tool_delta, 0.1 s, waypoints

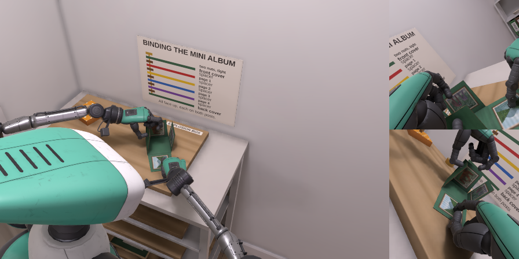R -68 911 770, -6 96 28, -18 -28 94, 0, tips 32 78 94, 29 110 121, 6 40 64, -10 38 59, -22 38 54. L -128 824 906, 50 86 9, -85 51 -16, 23, tips 16 -20 107, 17 -72 108, 6 -44 73, -10 -40 65, -22 -39 58. Base. Camera 925, 2 66 75, 100 -2 0

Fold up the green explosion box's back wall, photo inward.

R497496508504499501500t500500500i498490504m500500500r500500500l500500500 L496506492492500500499t500498500i500502499m500500501r500500500l500500501 B500500500
